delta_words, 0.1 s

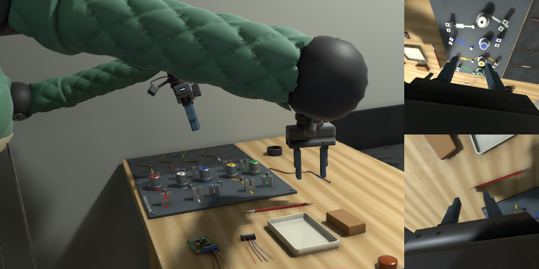R 236 421 1168, -1 100 -1, -100 -1 -3, 50. L -45 328 1376, 24 95 -19, 1 19 98, 60. Camera 1308, -2 25 97, 100 8 0

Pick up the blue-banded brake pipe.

R right 20 down 8 away 43 ccw 4 L right 13 down 4 near 6 tipaway 1 cw 8 tipright 2
